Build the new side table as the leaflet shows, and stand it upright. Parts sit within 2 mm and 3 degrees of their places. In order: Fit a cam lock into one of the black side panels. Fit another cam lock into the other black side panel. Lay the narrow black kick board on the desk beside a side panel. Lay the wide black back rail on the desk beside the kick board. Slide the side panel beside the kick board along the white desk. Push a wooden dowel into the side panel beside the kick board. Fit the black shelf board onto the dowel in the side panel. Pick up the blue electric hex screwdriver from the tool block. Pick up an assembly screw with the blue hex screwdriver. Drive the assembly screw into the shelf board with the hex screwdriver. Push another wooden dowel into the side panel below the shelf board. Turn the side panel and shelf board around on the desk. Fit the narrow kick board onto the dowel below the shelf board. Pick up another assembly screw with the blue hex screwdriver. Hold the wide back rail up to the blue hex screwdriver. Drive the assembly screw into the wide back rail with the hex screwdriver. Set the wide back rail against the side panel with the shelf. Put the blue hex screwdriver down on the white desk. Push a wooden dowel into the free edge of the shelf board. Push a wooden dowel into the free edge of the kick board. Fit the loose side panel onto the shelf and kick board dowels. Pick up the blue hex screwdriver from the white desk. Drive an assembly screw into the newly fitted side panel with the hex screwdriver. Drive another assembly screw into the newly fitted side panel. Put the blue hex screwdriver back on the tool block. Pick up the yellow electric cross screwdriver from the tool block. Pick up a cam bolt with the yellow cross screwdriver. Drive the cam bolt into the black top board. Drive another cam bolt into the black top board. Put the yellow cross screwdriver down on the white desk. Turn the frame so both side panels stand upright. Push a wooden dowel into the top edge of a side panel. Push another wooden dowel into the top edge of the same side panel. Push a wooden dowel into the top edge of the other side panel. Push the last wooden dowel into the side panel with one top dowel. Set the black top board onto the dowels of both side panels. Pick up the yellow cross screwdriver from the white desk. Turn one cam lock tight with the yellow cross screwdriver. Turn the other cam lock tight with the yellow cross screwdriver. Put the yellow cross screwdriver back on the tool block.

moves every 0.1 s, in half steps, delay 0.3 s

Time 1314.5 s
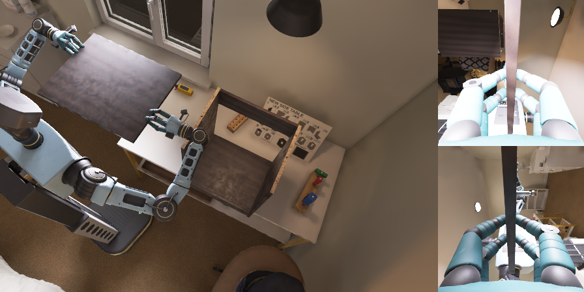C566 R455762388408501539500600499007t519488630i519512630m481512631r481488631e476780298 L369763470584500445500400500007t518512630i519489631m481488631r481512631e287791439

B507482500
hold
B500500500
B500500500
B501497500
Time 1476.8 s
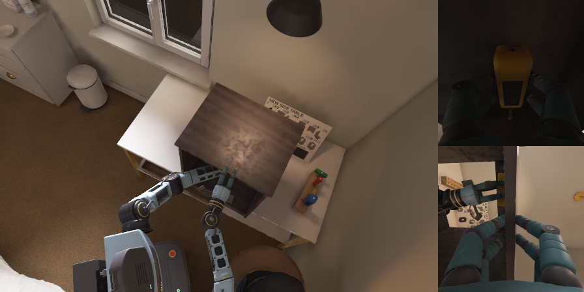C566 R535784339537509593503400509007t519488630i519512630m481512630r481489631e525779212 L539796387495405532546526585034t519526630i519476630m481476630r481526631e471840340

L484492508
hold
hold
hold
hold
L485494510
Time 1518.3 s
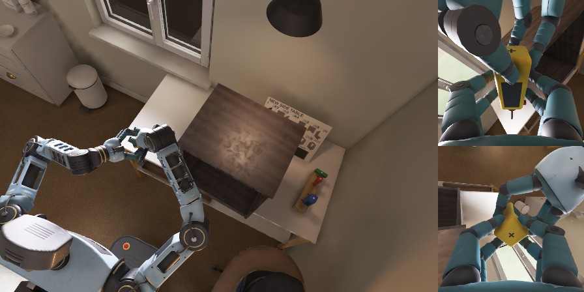C566 R451742353459585534415451521019t520483630i519518630m481517630r481484630e500732272 L446752357573541555533549419043t519530630i519471630m481471630r481531631e348771352

Ri501459473m501460473r501539474 Lt500499500i500499501
Lr500499500
L495496494
L489494491
L482490484
L475486479
L466480471
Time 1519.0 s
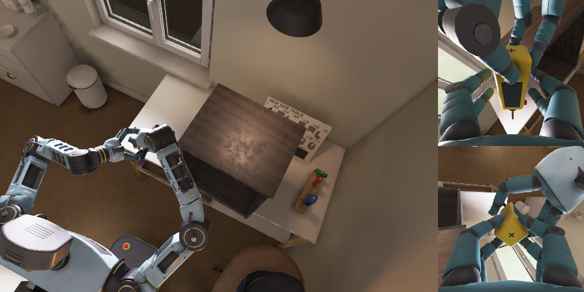C566 R451742353459585534415451521019t520483630i519519630m481517630r481483630e500732272 L446751357573541555533549419062t519539631i519461631m481461631r481539631e348771352

L457474468
Rt498527487i501459473m501460473r501539474 L454472463
L454474463
Ri501459473m501460473r501539474 L460476468
Ri501459473m501460473r501539474 L468480474
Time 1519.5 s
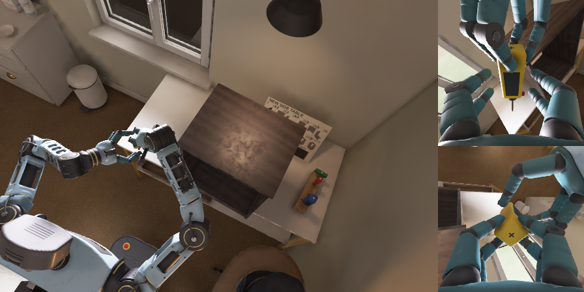C566 R451742353459585534415451521019t520483630i519519630m481517630r481483630e500732272 L440748352573541555533549419062t519539631i519461631m481461631r481539631e346769352

Ri501459473m501460473r501539474 L480488483
Ri501459473m501460473r501539474 L488494489
Ri501459473m501460473r501539474 L495498494
Ri501459473m501460473r501539474
Ri501459473m501460473r501539474
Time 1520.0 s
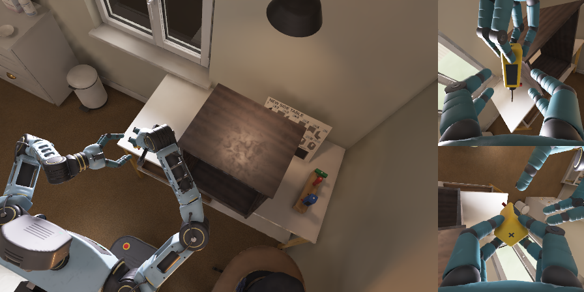C566 R451742353459585534415451521020t519483630i519518630m481517630r481483630e500732272 L433744347573541555533549419062t519539631i519461631m481461631r481539631e343767352

Ri501459473m501460473r501539474
Ri501459473m501460473r502539474
Ri502459473m502460473r502539474
Ri502459473m502460473r502539474
Ri502459473m502460473r502539474
Ri502459473m502460473r502539474
R505494493502502499500i502459473m502460473r502539474 L495498504498502501500
R520488486502510499500i502459473m502460473r502539474 L486496524494506505500
R539478478502518499500i502459473m502460473r502539474 L474492550486510509500
R559468471502528499500i502459473m502460473r502539474 L462490579479514512500
R573460465503534497500t499528486i502458471m502459471r502540472e525486453 L451488601476516515500
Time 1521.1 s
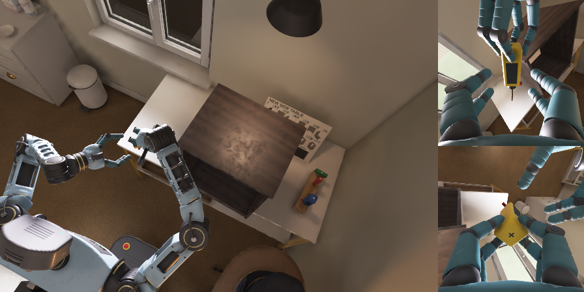C566 R452742353460585534415451522020t519483630i519518630m481517630r481483630e500732272 L432744347573542554533549419062t519539631i519461631m481461631r481539631e343766352

R580458462503536497500t499531483i502454465m502455465r502544466e524484448 L446486616472518516500
R582456460503538497500t498534479i501451458m501452458r501547459e522484448 L441486625470520517500
R583458459503538497500t498536476i501450454m501451454r501549455e519486451 L436486626469522519500
R584458461502538496500i501450454m501451454r501548455 L430490622472520516500
R584458461502538496500t499536477i501450454m501451454r501548455 L415500608479516510500
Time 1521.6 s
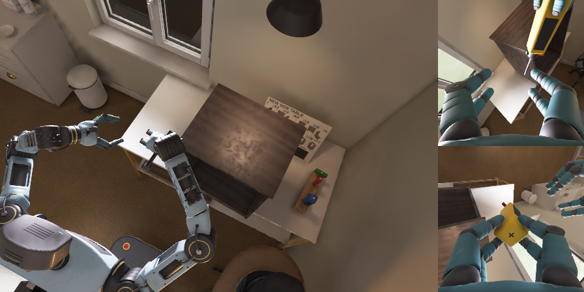C566 R465735348469585543421452538019t519483630i519518630m481517630r481484630e505730264 L424743366573557539519538409062t519539631i519461631m481461631r481539631e334768351

R583456462502538496500i501450454m501451454r501548455 L398510590487510503500
R580456462503538497500i501450454m501451454r501548455 L383522572496504495500e445522484
R573458462503536497500i501450454m501451454r501548455 L374528556501502492500
R563464466503532497500i501450454m501451454r501548455 L374532546502500490500
R549474475503524497500i501450454m501451454r501548455 L386530538502498490500
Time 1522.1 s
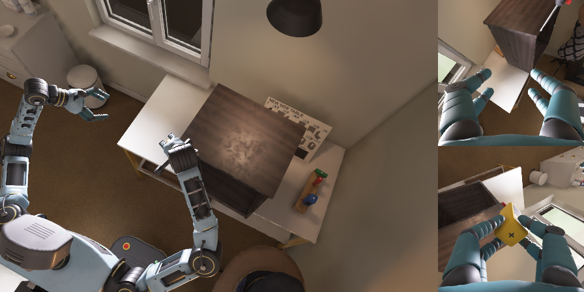C566 R483727341484585550433453557019t519483630i519518630m481517630r481484630e508727255 L408743389572567519504522403062t519539631i519461631m481461631r481539631e330765350

R531484484502516499500i501450454m501451454r501548455 L405526530504498492500
Ri501450454m501451454r501548455 L430520522
Ri501450454m501451454r502548455 L458512512500500497500
Ri502450454m502451454r502548455
Ri502450455m502451454r502548455 L496500498500500500500
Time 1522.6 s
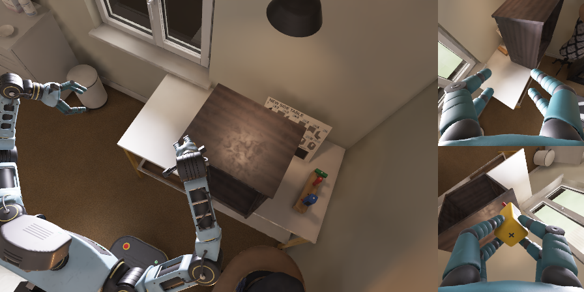C566 R494721336494584554444453568019t519483630i519518630m481517630r481484630e509726250 L385748398577561520506523403062t519539631i519461631m481461631r481539631e315771344

Ri502450455m502451454r502548455
Rt498535478i502450454m502451454r502548455
Ri502450454m502451454r502548455
Ri502450454m502451454r502548455
Ri502450454m502451454r502548455
